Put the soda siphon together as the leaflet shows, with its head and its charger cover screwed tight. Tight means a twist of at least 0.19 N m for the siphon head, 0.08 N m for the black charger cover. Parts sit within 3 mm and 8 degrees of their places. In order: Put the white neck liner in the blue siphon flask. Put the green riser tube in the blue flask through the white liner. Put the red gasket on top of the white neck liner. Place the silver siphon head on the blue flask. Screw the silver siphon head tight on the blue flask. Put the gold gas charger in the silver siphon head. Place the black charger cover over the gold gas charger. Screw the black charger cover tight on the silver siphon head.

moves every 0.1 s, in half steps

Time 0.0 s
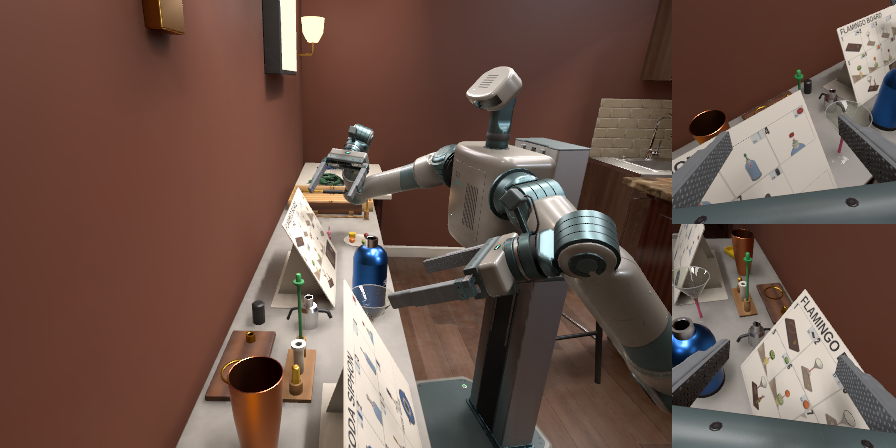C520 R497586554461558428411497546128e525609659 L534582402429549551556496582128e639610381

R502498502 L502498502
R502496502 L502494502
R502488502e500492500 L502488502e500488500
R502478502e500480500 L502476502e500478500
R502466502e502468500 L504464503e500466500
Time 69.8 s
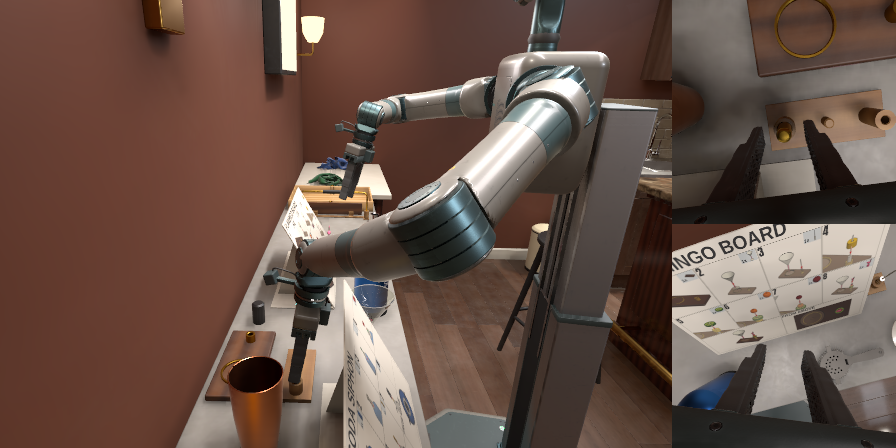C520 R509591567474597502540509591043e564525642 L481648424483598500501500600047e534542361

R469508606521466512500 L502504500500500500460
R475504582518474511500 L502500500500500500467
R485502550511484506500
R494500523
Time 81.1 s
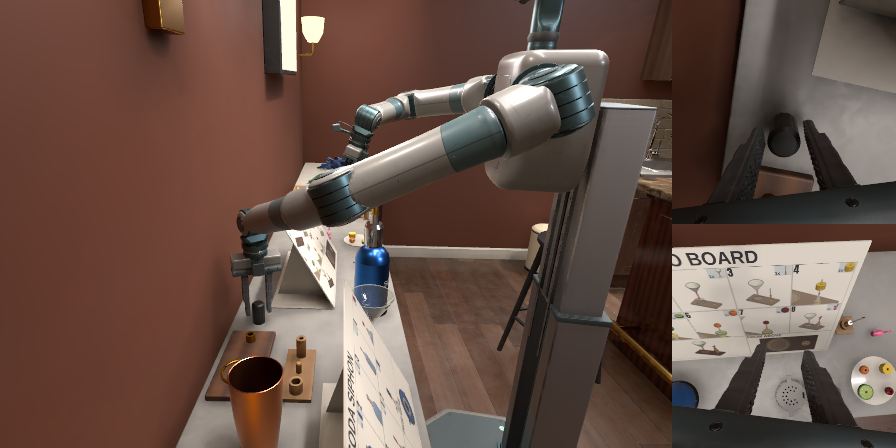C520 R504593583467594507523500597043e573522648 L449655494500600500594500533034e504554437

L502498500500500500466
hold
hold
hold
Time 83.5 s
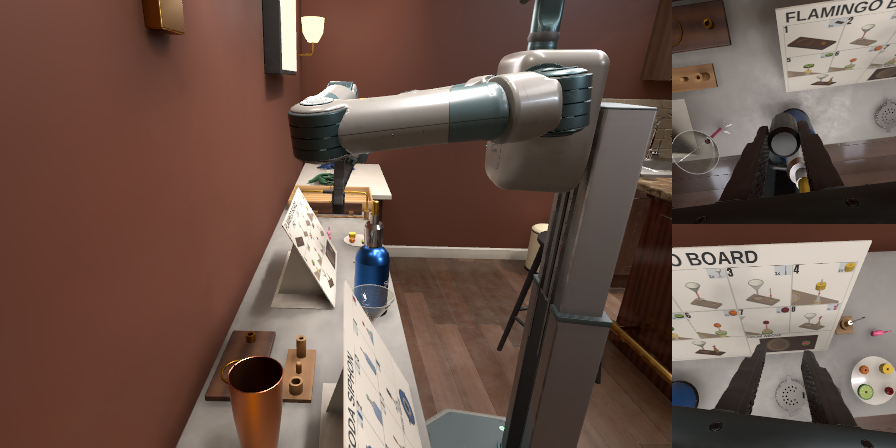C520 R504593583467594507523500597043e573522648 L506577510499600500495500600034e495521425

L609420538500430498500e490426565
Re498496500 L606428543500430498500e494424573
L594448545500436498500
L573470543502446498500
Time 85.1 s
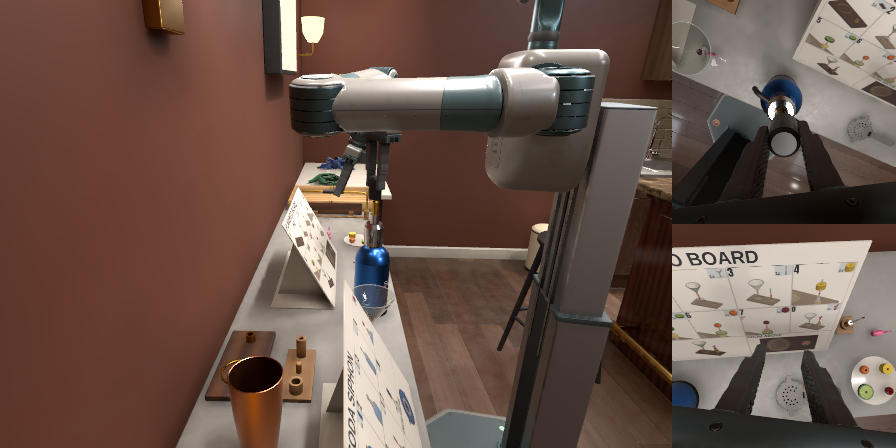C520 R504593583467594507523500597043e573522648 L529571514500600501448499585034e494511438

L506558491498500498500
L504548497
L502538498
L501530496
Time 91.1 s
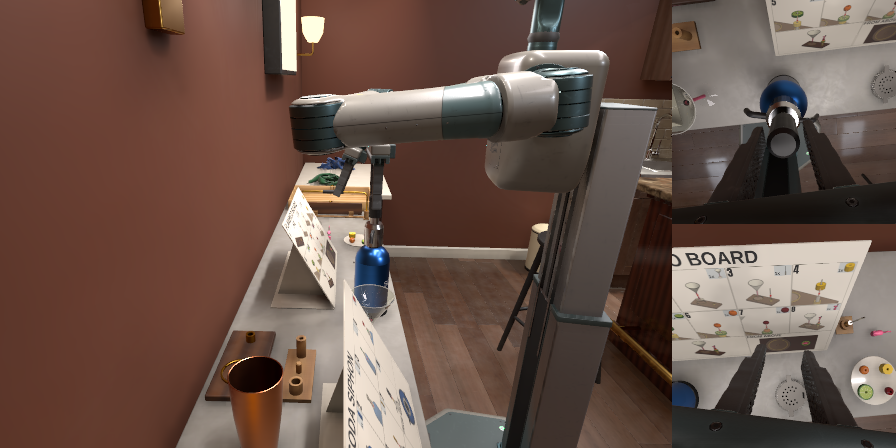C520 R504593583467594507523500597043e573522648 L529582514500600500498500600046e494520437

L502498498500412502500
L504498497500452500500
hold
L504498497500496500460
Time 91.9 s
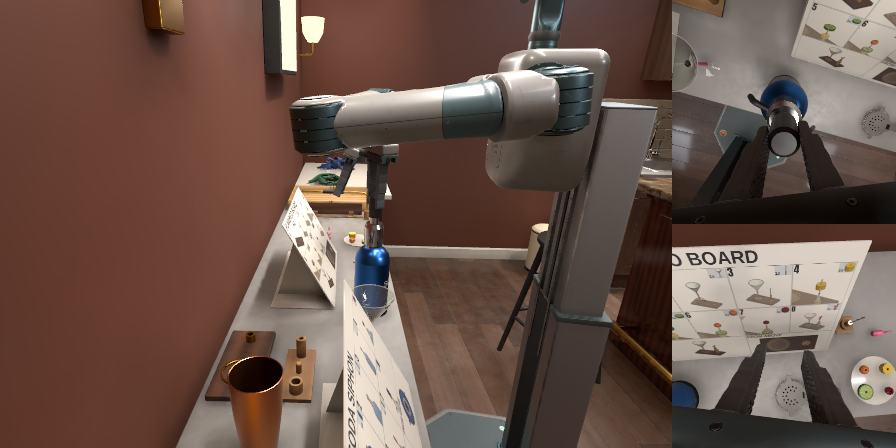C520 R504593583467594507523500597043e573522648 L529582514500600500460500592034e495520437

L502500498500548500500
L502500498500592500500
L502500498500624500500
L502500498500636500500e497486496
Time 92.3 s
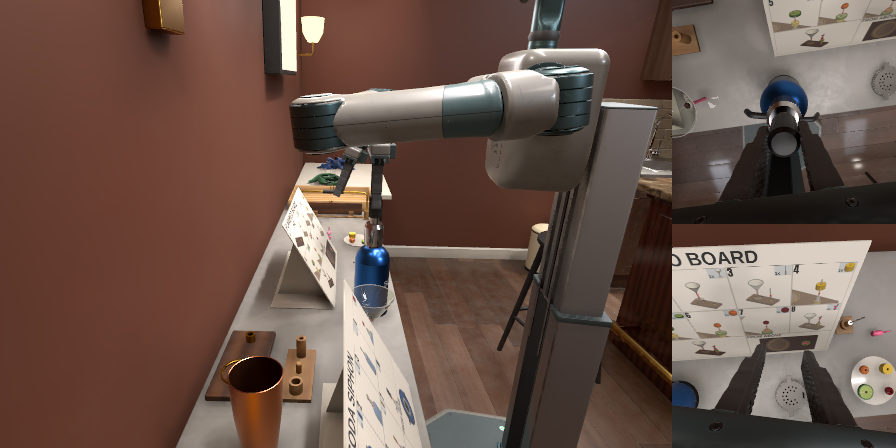C520 R504593583467594507523500597043e573522648 L529582514500600500512500599034e494519437

L502500498500640500500
L502500498500640500500
L502500498500642500500
L502500498500642500500
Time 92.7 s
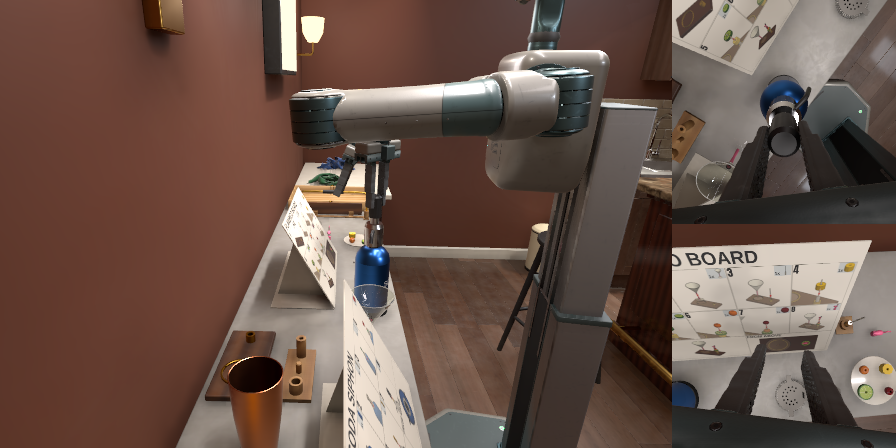C520 R504593583467594507523500597043e573522648 L529582514500600500575500567034e494517437

L502500498500642500500e500490500
L502500498500642500500
L502500498500642500500
L502500498500642500500
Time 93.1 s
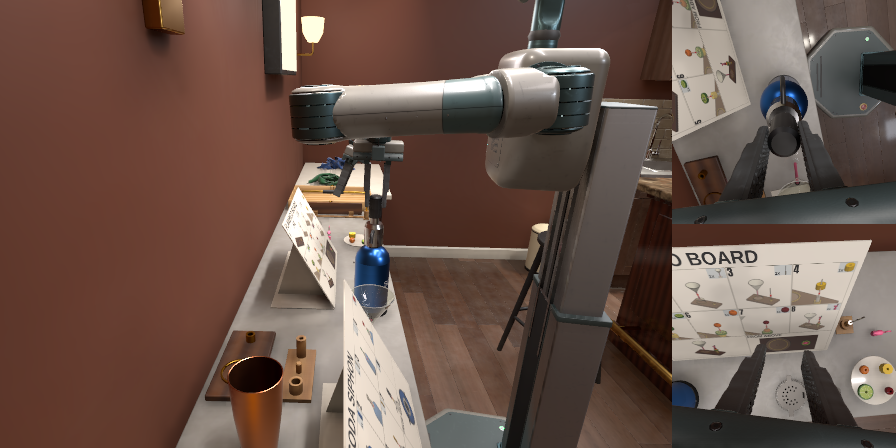C520 R504593583467594507523500597043e573521648 L529582514500600500599500489034e494515437

L502500498500642500500
L502500498500642500500e500490500
L502500498500642500500
L502500498500642500500
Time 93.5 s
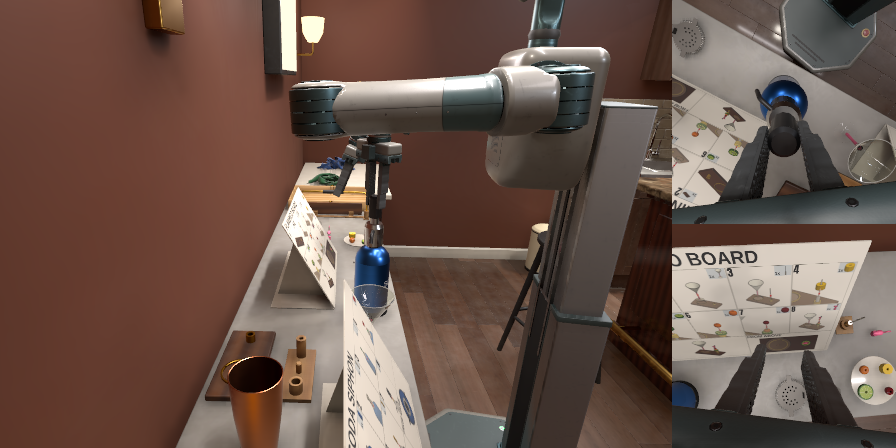C520 R504593583467594507523500597043e573521648 L529582514500600500558500419034e494514437

L502500498500642500500
L502500498500642500500
L502500498500642500500
L502500498500640500500
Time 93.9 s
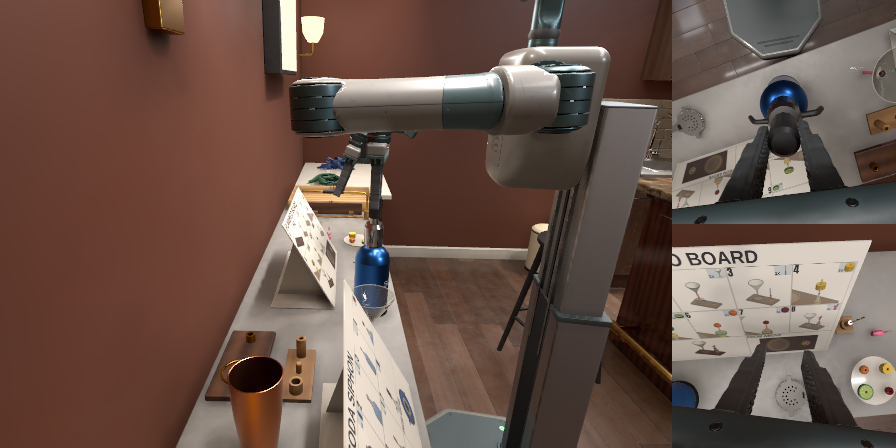C520 R504593583467594507523500597043e573521648 L529583514500600500469500405034e494512437

L502500498500640500500
L502500498500642500500
L502500498500642500500e500490502
L502500498500634500500
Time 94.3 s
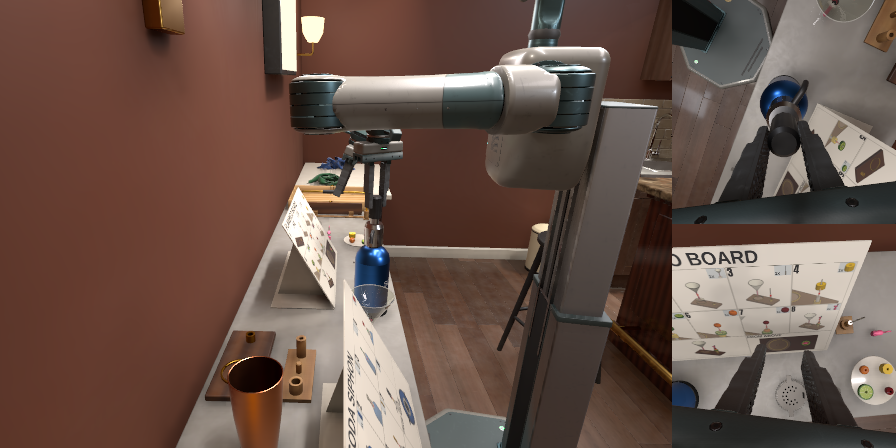C520 R504593583467594507523500597043e573521648 L529583514500600500413500450034e494511437

L502500498500596500500
hold
hold
hold
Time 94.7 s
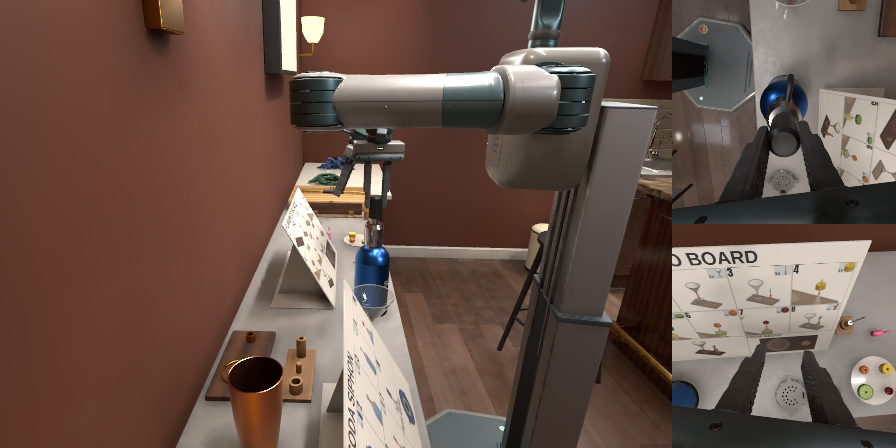C520 R504593583467594507523500597043e573521648 L529583514500600500401500489034e494510437

L502500498500502500500
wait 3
L502500498500500500514
L502500498500500500512
hold
hold
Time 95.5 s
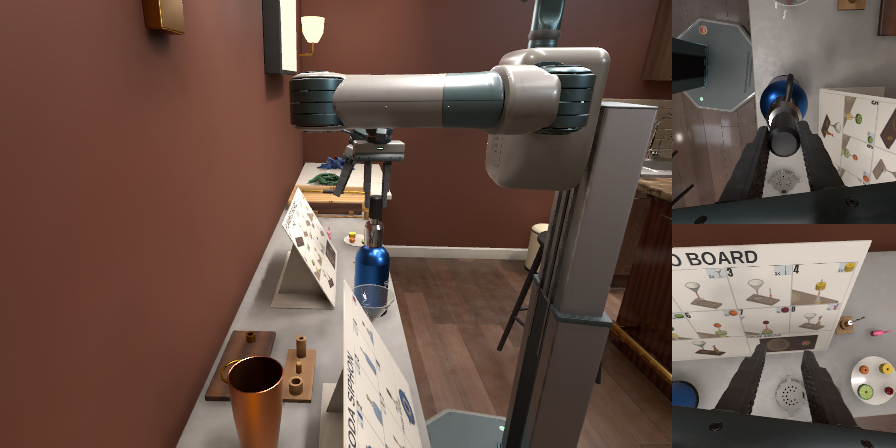C520 R504593583467594507523500597043e573521648 L529583514500600500400500490034e494510437

hold
hold
hold
hold
L504498497500474500500
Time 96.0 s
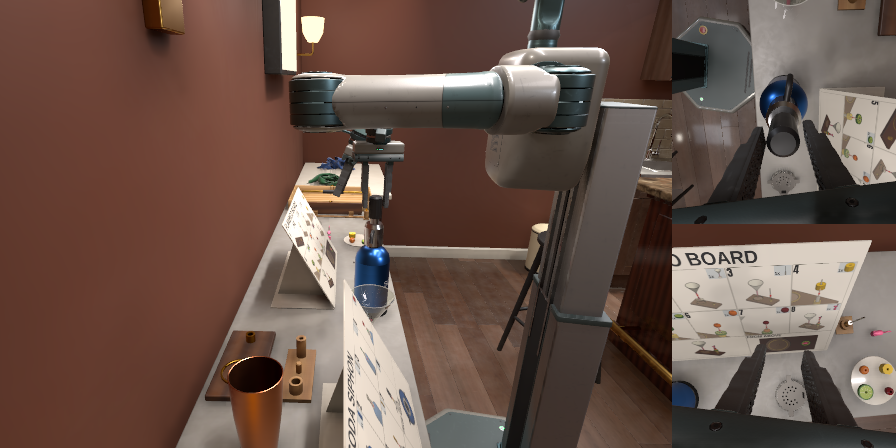C520 R504593583467594507523500597043e573521648 L529583514500600500400500490046e494510437

L502498498500430500500
L502498498500390500500e500504498
L502498498500368500500
L502498498500362500500
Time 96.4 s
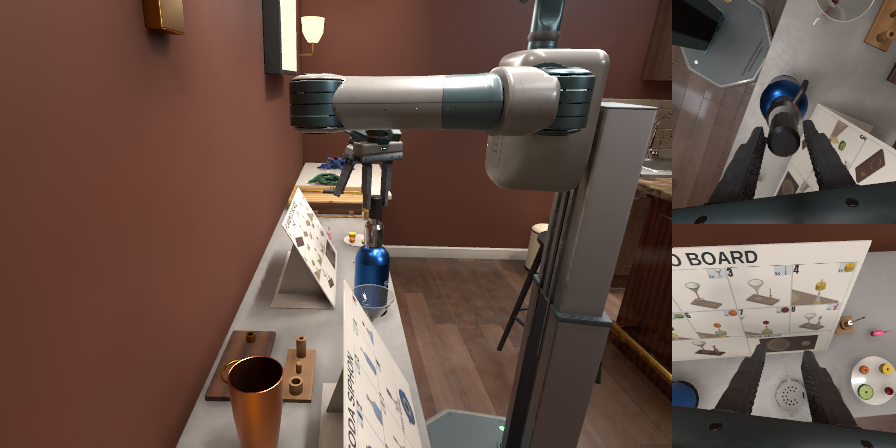C520 R504593583467594507523500597043e573522648 L529583514500600500419500442046e494511437

L502498498500360500500
L504498497500358500500
L504498497500358500500
L502498498500358500500
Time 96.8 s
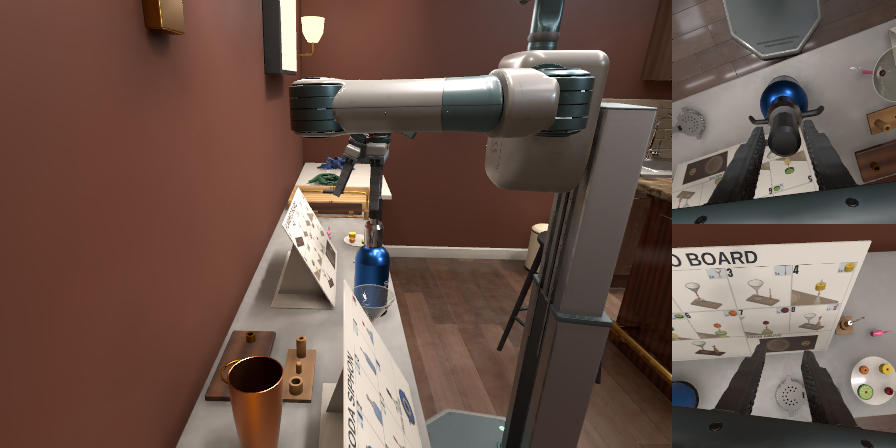C520 R504593583467594507523500597043e573522648 L529583514500600500489500401046e494513437

L502498498500358500500e499504494
L501498496500358500500
L501498496500358500500
L502498498500358502500
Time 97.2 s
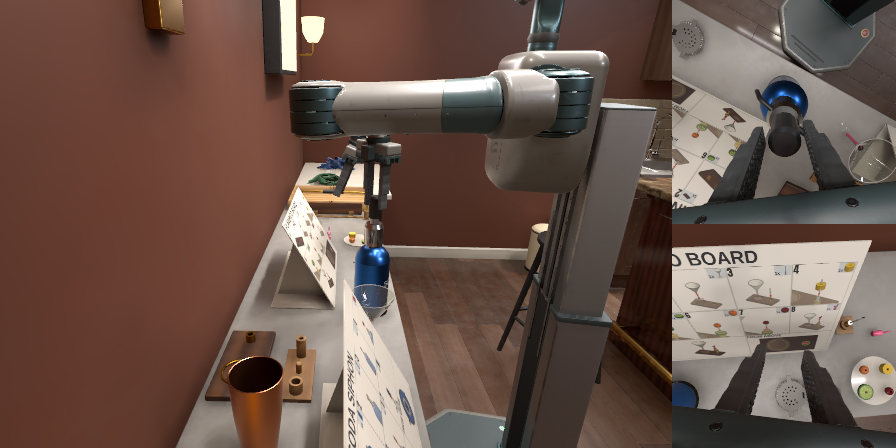C520 R504593583467594507523500597043e573522648 L529583514500600500566500425046e494514437

L502500498500358502500
L504500497500358500500
L504500497500358500500
L502498498500358500500
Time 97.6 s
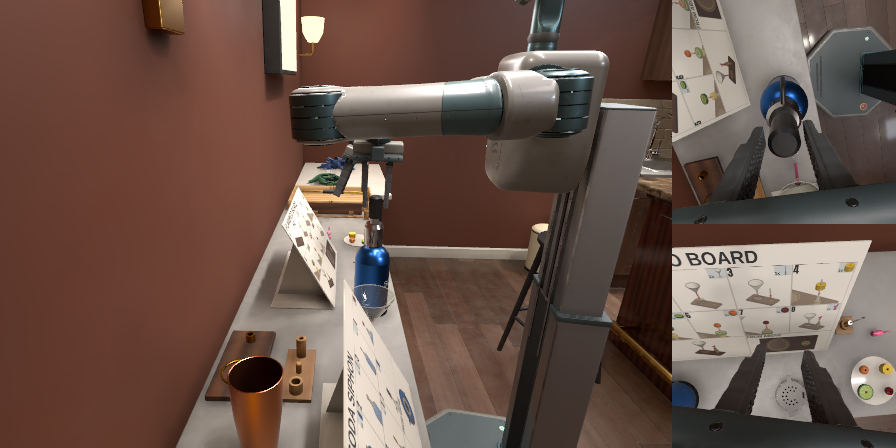C520 R504593583467594507523500597043e573522648 L529583514500600500600500499046e494516437

L502498498500360500500
L502498498500360502500
L502498498500358502500e499508496
L504498497500358500500
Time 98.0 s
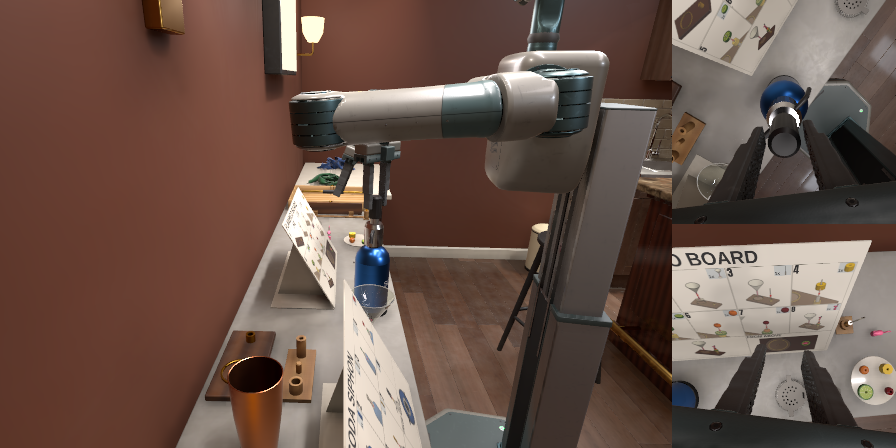C520 R504593583467594507523500597043e573522648 L529583514500600500568500573046e494518437

L502498498500358500500
L502500498500358500500
L502500498500358500500
L502498498500384500500
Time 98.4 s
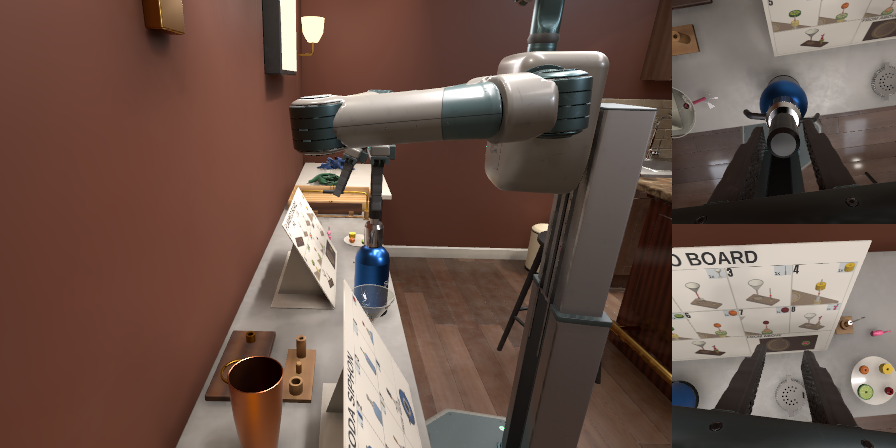C520 R504593583467594507523500597043e573522648 L529583514500600500491500600046e494520437

L502498498500428500500
hold
hold
L504498497500498500460
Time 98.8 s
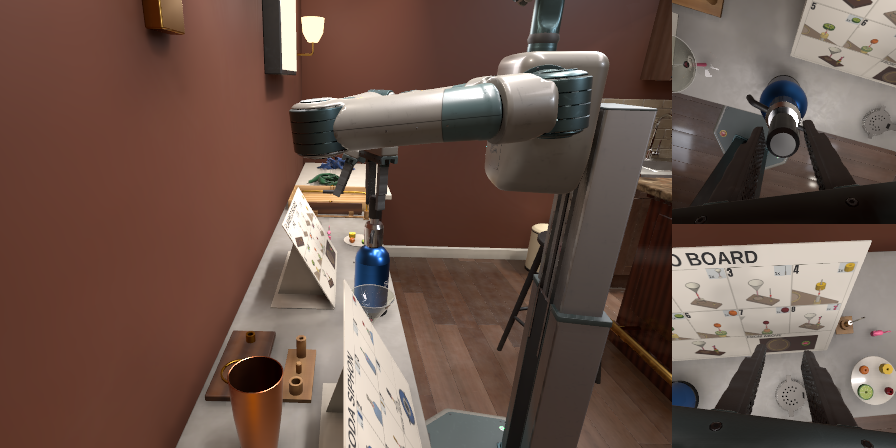C520 R504593583467594507523500597043e573522648 L529583514500600500461500592046e495521437

L503498495500500500460
L502498498500500502466
L502498498
L502498498500524500500
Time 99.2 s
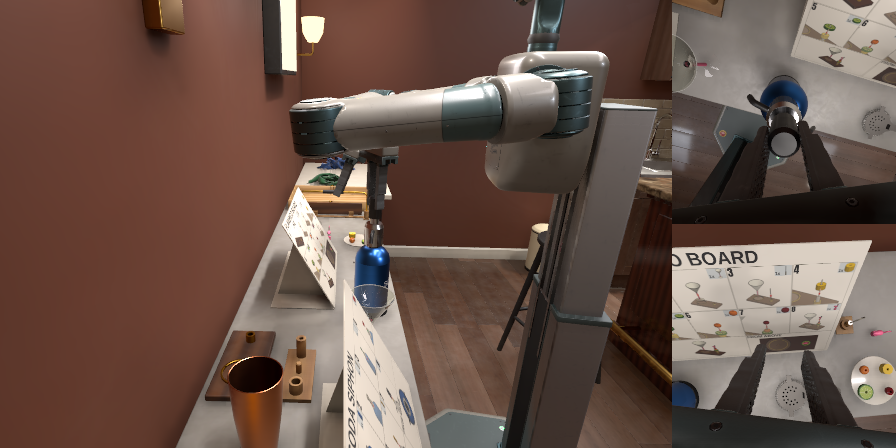C520 R504593583467594507523500597043e573522648 L529583514500600500460500592033e495521437

L502498498500570500500
L502498498500610500500e500486500
L502500498500632500500
L502500498500638500500
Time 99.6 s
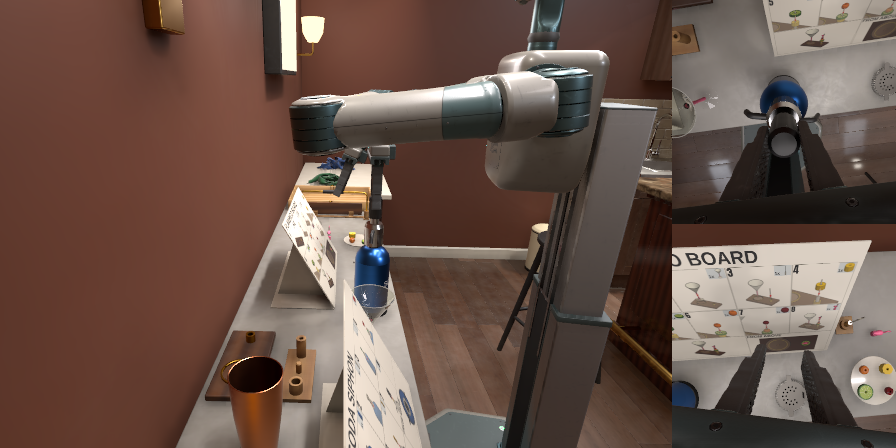C520 R504593583467594507523500597043e573522648 L529583514500600500511500599033e494520436

L502500498500640500500
L502500498500642500500
L502500498500642500500e497484496
L502500498500642500500
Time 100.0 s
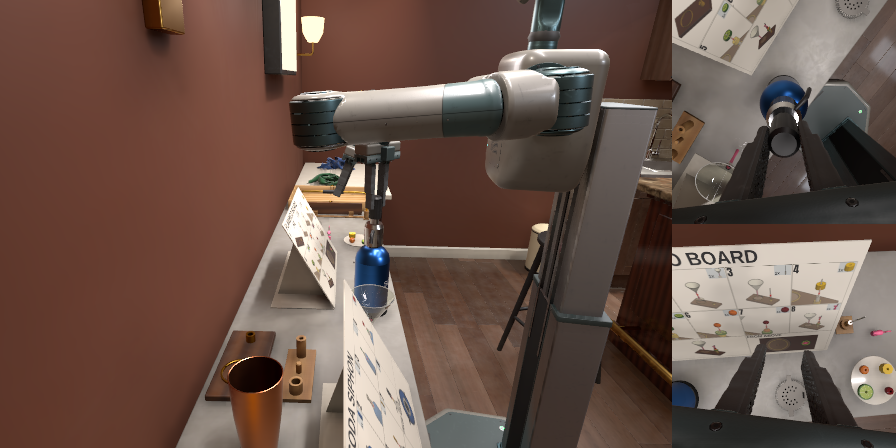C520 R504593583467594507523500597043e573522648 L529583514500600500581500558033e494518437

L502500498500642500500
L502500498500642500500
L502500498502642500500
L502500498502642500500
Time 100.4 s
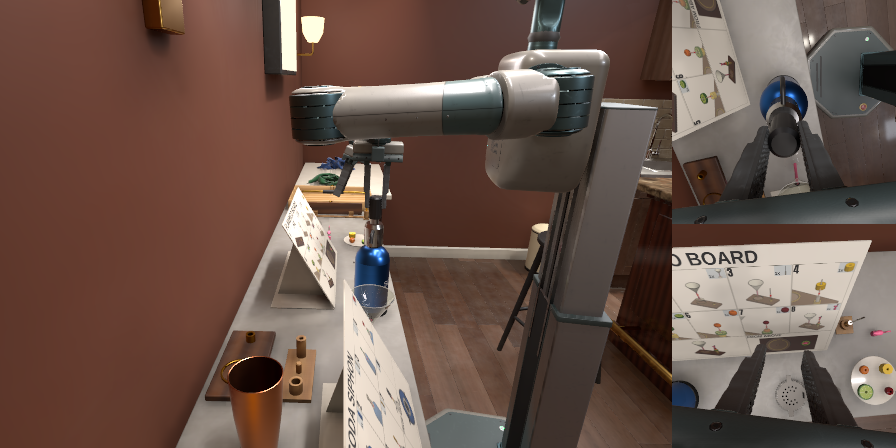C520 R504593583467594507523500597043e573522648 L529583514500600500598500479033e494516437

L502500498500642500500e497486496
L502500498500642500500
L502500498500642500500
L502500498502642500500
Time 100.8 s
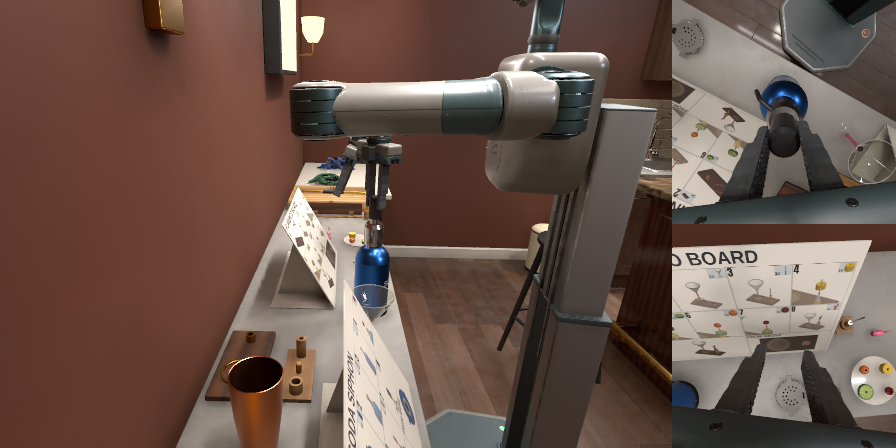C520 R504593583467594507523501597043e573522648 L529583514500600500550500413033e494513437

L502500498502642500500e501490496
L502500498500642500500
L502500498500642500500
L502500498500642500500
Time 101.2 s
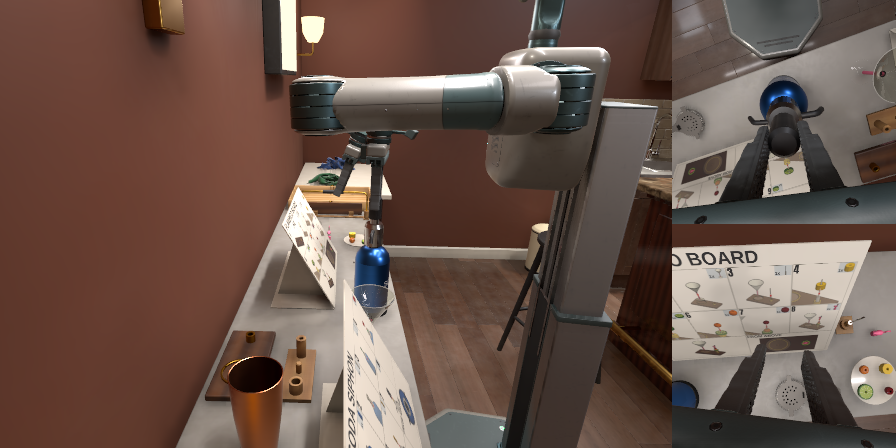C520 R504593583467594507523500597043e573521648 L529583514500600500469500405033e494511437

L500500498500642500500
L502500498500642500500
L502500498500640500500
L502498498500616500500
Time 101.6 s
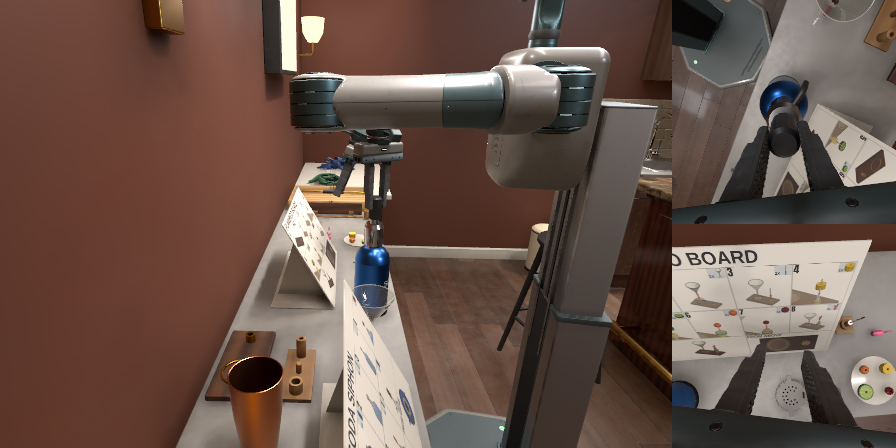C520 R504593583467594507523500597043e573521648 L529583514500600500409500459033e494510437

L502498500500572500500
hold
hold
hold
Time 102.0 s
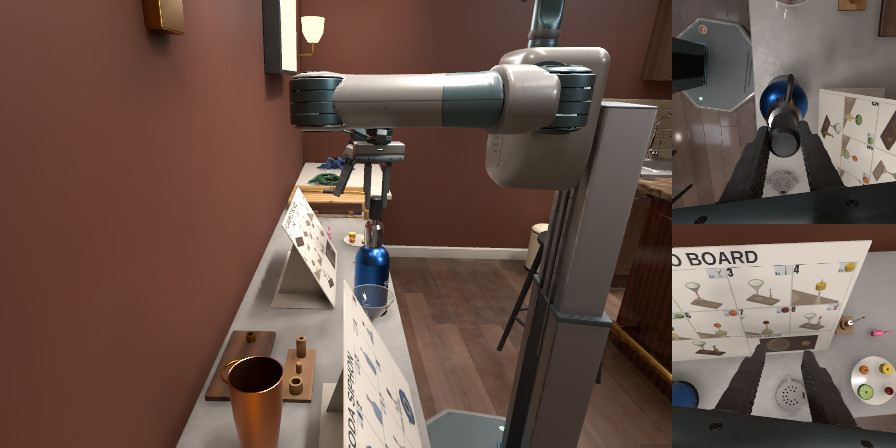C520 R504593583467594507523500597043e573521648 L529583514500600500401500489033e494510437

L502498498
L502498498500500500514
L502498498500500500512
hold
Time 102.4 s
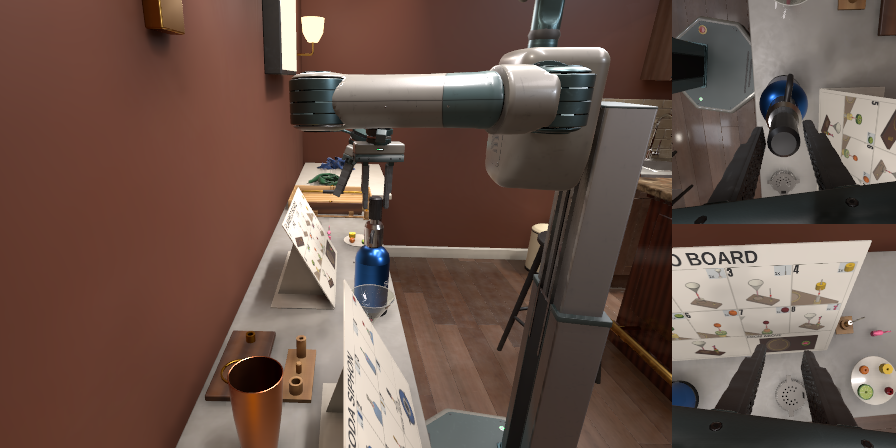C520 R504593583467594507523500597043e573521648 L529583514500600500401500490045e494510437

hold
L502498498500492500500
L502498498500454500500
L502500498500408500500
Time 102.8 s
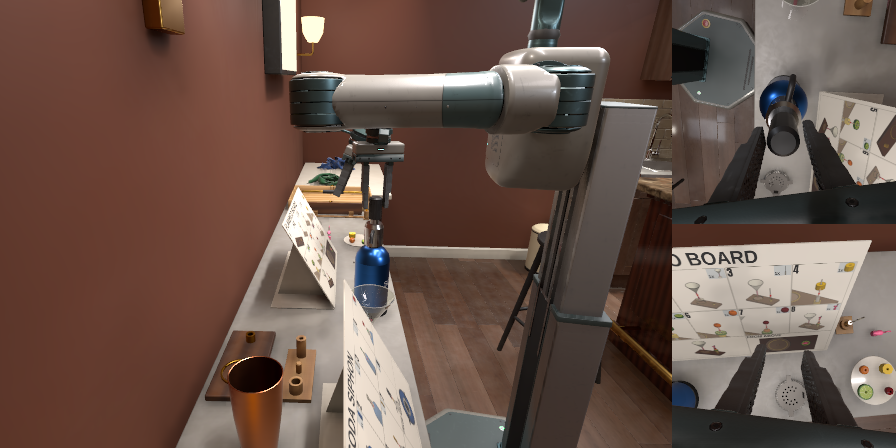C520 R504593583467594507523500597043e573521648 L529583514500600500403500476045e494510437

L504500497500376500500
L504500497500364500500
L502498498500360500500
L502498498500358500500
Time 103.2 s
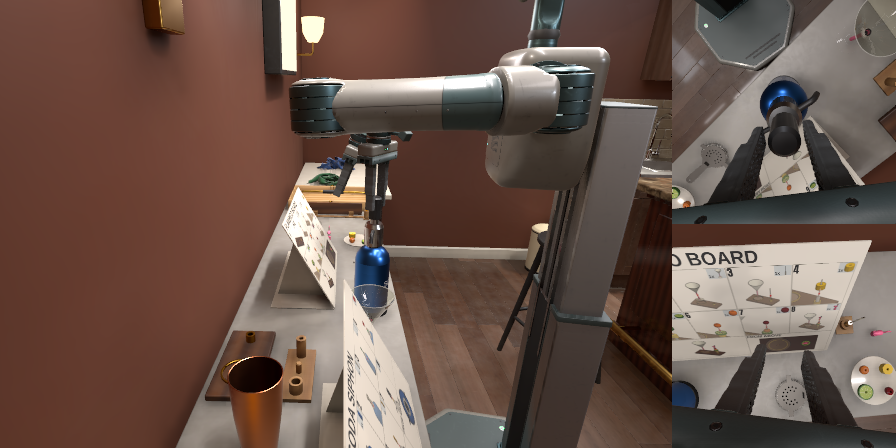C520 R504593583467594507523500597043e573521648 L529583514500600500449500414045e494513437

L502498498500358500500e499508494
L502498498500358500500
L501498496500358500500
L502498498500358500500
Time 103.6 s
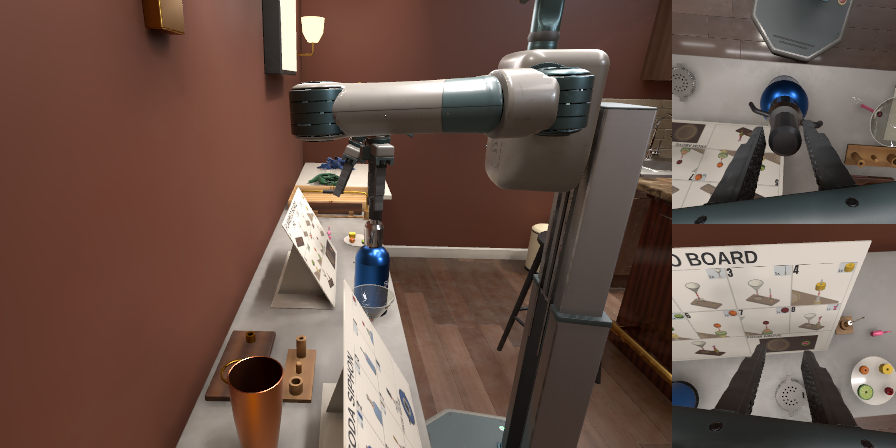C520 R504593583467594507523500597043e573522648 L529583514500600500520500402045e494514437

L503500495500358500500
L504500497500358502500
L504498497500358502500
L502498498500360502500
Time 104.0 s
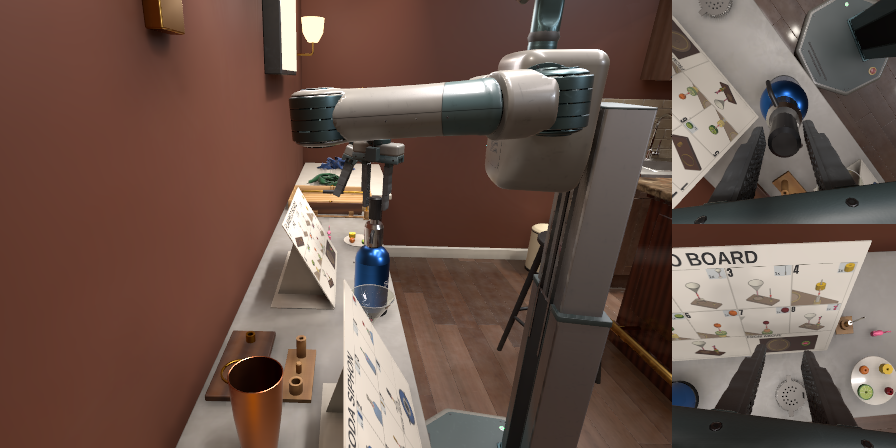C520 R504593583467594507523500597043e573522648 L529583514500600500591500459045e494517437

L502498498500360500500
L502500498500358500500
L502498498500358500500
L502498498500358500500
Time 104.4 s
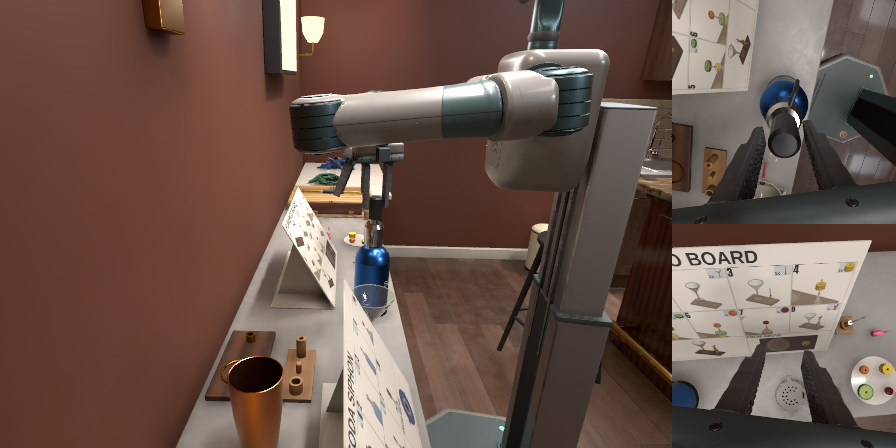C520 R504593583467594507523500597043e573522648 L529583514500600500592500539045e494520437

L502498498500358500500
L503500495500358502500
L504498497500358502500e502510498
L504498497500358502500
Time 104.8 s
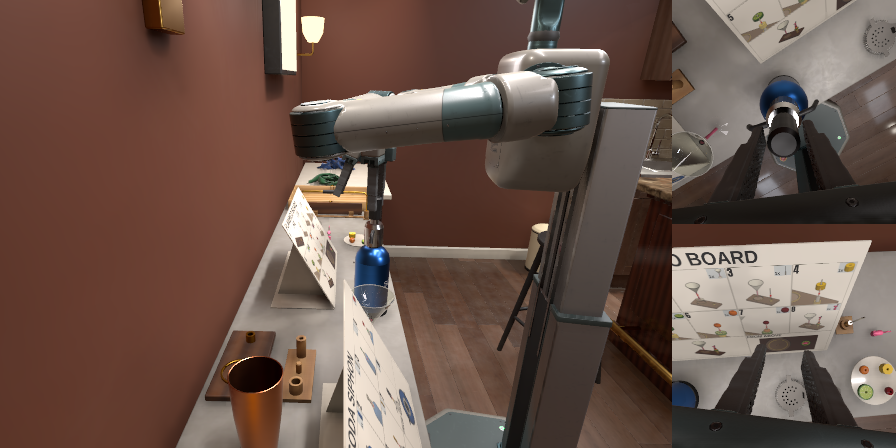C520 R504593583467594507523500597043e573522648 L529583514500600500532500595045e495522437

L502498498500358500500
L502500498500366500500
L502500498500406500500
L502498498500450500500
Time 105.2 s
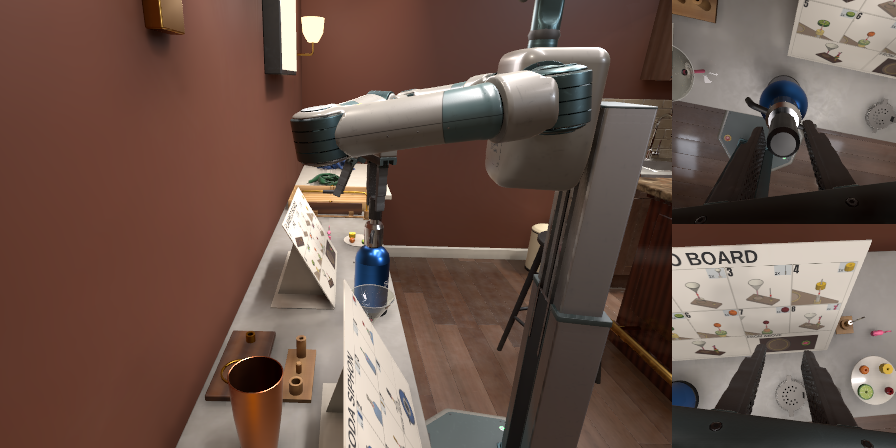C520 R504593583467594507523500597043e573521648 L529583514500600500464500593045e495525437

hold
L501498496500494500494
hold
L502498498500500500494
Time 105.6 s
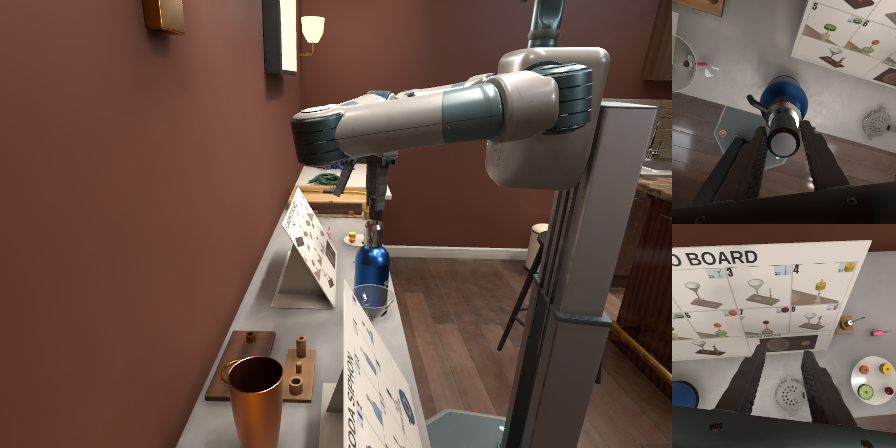C520 R504593583467594507523500597043e573521648 L529583514500600500460500592039e495525437

hold
L502498498500500500494
hold
L502500498500504500500
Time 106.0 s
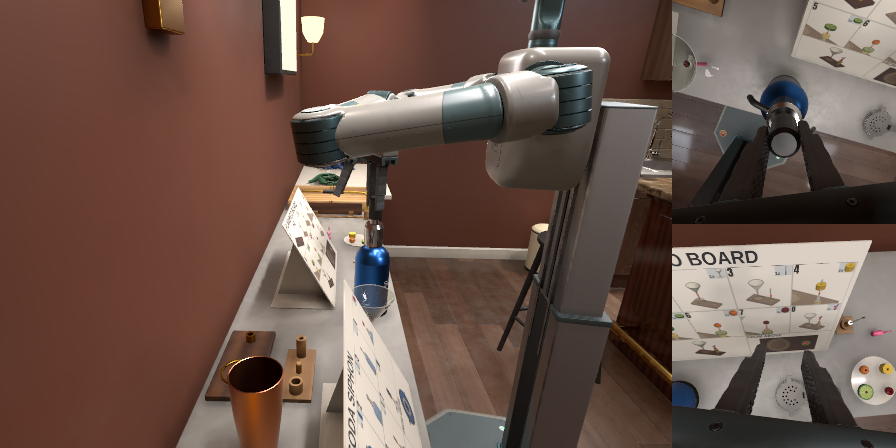C520 R504593583467594507523500597043e573521648 L529583514500600500460500592034e495525437

L502502498500518500500
L502504498500538500494
L502504498500574500500
L502504498500606500500
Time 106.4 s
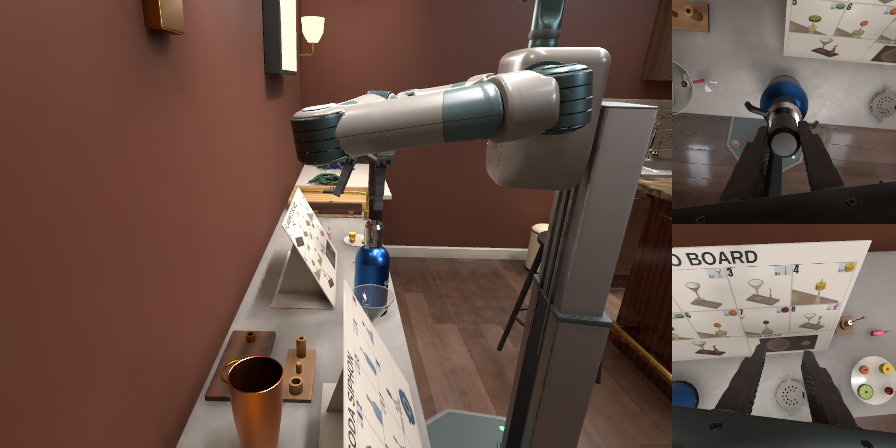C520 R504593583467594507523500597043e573521648 L529583514500600500487500599034e495525437

L502504498500630500500e498482498
L502504498500638500500
L502504498500642500500
L502504498500642500500
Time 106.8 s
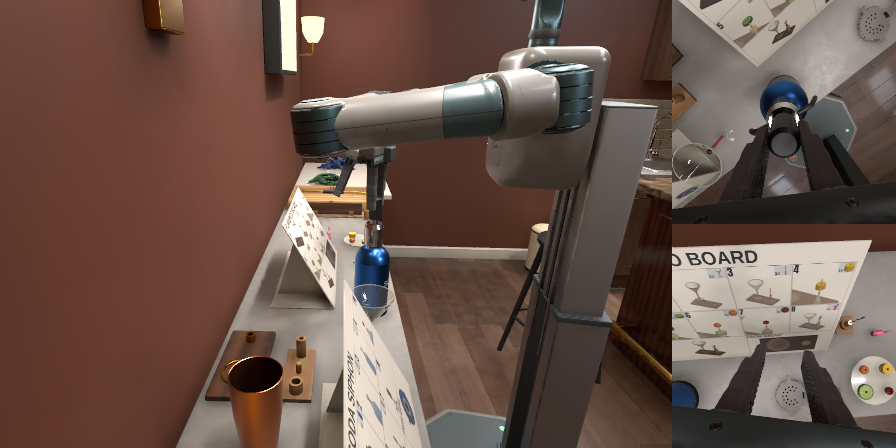C520 R504593583467594507523500597043e573521648 L529583514500600500562500578034e495521437

L502504498500644500500
L502504498500644500500
L502504498500644500500
L502504498500644500500e497484496
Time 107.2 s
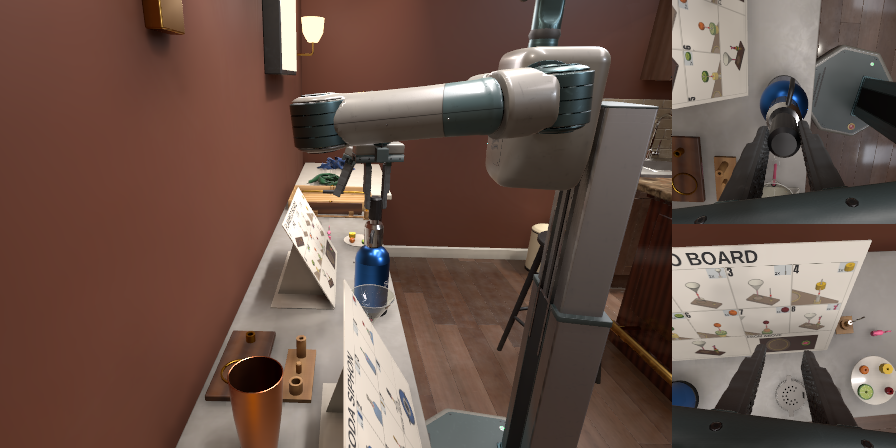C520 R504593583467594507523500597043e573521648 L529584514500600500600500506034e494519437

L502504498500644500500
L502504498500642500500
L502504498500642500500
L502504498500642500500
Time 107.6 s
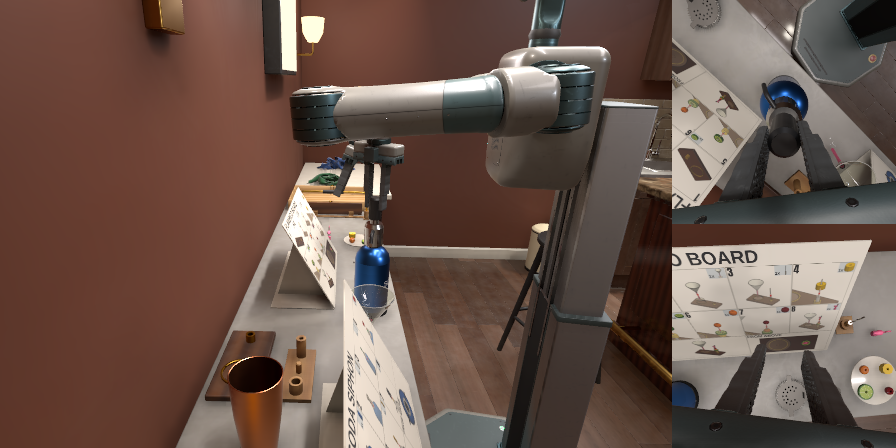C520 R504593583467594507523500597043e573521648 L529584514500600500579500438034e494516437

L502504498500644500500
L502504498500644500500e497486496
L502504498500644500500
L500504498500644500500
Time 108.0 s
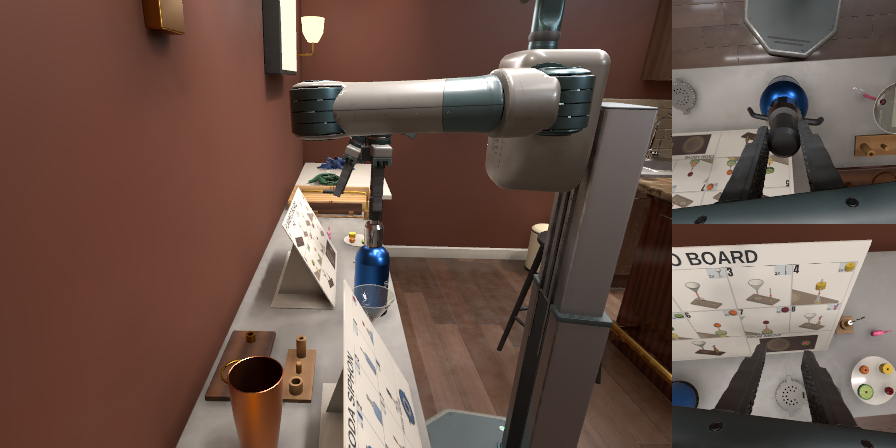C520 R504593583467594507523500597043e573522648 L529584514500600500496500400034e494514437

L500504498500642500500
L500504498500642500500e500488498
L500504498500642500500
L500504498500642500500
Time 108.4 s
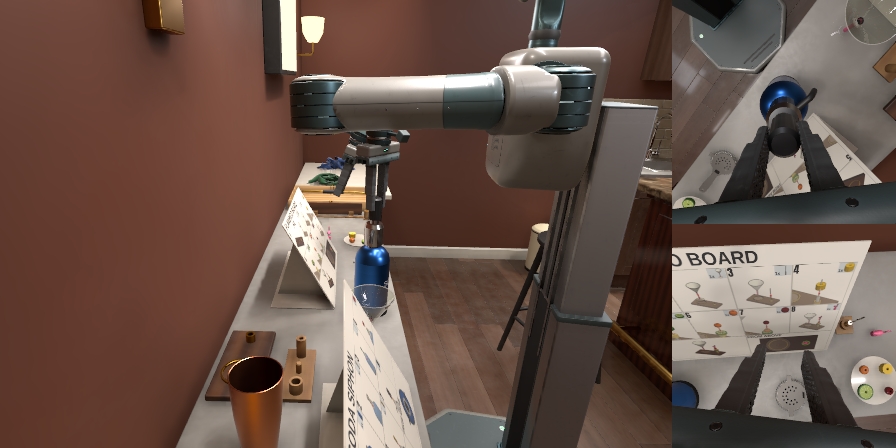C520 R504593583467594507523500597043e573521648 L529584514500600500424500435034e494511437

L502504498500628500500
L502504498500608500500
L502502498500572502500
hold
